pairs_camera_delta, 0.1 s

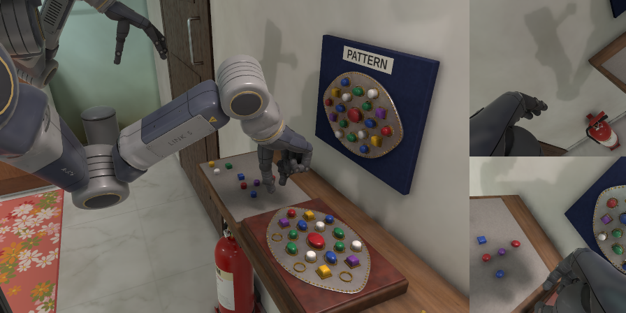R 79 48 658, 1 90 45, 69 -33 65, 9, tips 15 30 124, 15 64 126, 6 44 74, -10 40 66, -22 39 60. L -243 -257 911, 3 88 47, -93 20 -31, 96, tips 15 12 123, 21 -106 124, 4 -106 125, -13 -107 122, -28 -104 102. Base. Camera 424, -4 -88 -47

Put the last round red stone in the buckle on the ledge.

R: position x=-27 y=-15 z=+38 rotation rx=+0.2 ry=-1.2 rz=-1.0 grip=-1 thumb thumb_x=+0 thumb_y=+0 thumb_z=+0 index index_x=-1 index_y=+1 index_z=+0 middle middle_x=+0 middle_y=+0 middle_z=+0 ring ring_x=+0 ring_y=+0 ring_z=+0 little little_x=+0 little_y=+0 little_z=+0 | L: position x=+0 y=+0 z=+0 | base forward=+0 left=+0 turn_left=+0.0
